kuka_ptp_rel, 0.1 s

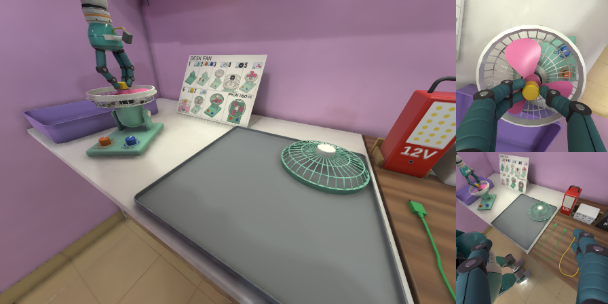R joints 34 90 29 136 123 -74 107, 308 -188 426, 39 63 -67, 79 -60 -11, 126, tips 0 -75 146, 12 74 147, -12 74 147. L joints -12 90 29 74 -90 95 -166, 294 694 187, 1 0 -100, -83 -55 0, 22, tips 0 20 146, 12 -19 146, -12 -19 146. Torso joints 468. Base. Head 46 32. Camera 170 64 258, 59 61 -53, 72 -70 0

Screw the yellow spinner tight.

L: PTP_REL {A1 0.03, A2 0.09, A3 -0.11, A4 -0.05, A5 0.06, A6 -0.06, A7 5.71}
L: GRIP(28.1)
L: SET_thumb({thumb_x 0.0, thumb_y 1.8, thumb_z 0.1})
L: SET_index({index_x 0.0, index_y -1.9, index_z 0.0})
L: SET_middle({middle_x 0.0, middle_y -2.0, middle_z 0.0})
